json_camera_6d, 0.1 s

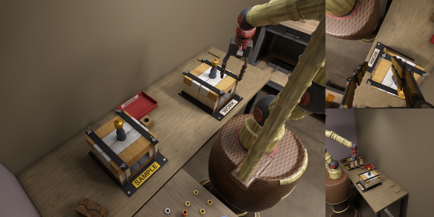R 330 -164 1075, -2 66 75, -96 -21 17, 69. Base. Camera 981, 0 -67 -74
{"arm": {"position": [0.330, -0.164, 1.075], "rotation": [-0.269, 0.718, -0.642, -0.963, -0.212, 0.167], "gripper": 0.069}, "base": [0.000, 0.000, 0.000]}

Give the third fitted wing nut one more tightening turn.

{"arm": {"position": [0.335, -0.179, 1.054], "rotation": [-0.063, 0.740, -0.670, -0.998, -0.052, 0.037], "gripper": 0.080}, "base": [0.000, 0.000, 0.000]}
